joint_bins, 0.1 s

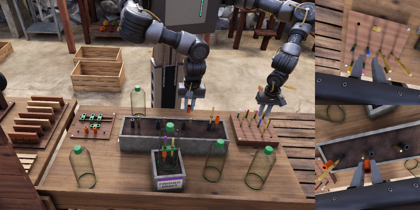R joints 94 12 -111 96 -70 2 10, 505 -95 1013, 0 0 -100, -27 -96 0, 16. L joints 87 34 -122 91 -56 -2 -51, 520 303 912, -1 0 -100, -30 -95 1, 21. Torso joints 876. Base. Camera 1250 -445 1689, -75 21 -63, 26 97 2

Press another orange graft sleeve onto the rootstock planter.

129 126 126 127 130 130 130 0 129 128 128 129 127 129 128 48 125 128 128 128
